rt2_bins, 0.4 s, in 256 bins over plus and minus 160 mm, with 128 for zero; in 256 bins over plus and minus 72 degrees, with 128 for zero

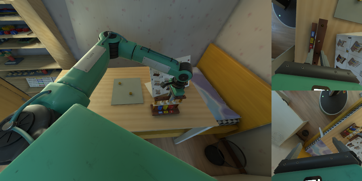R 375 -419 463, 0 0 -100, 0 100 0, 110. L 523 -15 174, 0 1 -100, 85 53 0, 23. Base. Head 27 51. Camera 123 32 659, 56 29 -78, 45 -89 0

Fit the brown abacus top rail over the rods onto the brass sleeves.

0 128 128 128 128 128 128 0 128 128 120 128 128 128 255 128 128 128 128 128
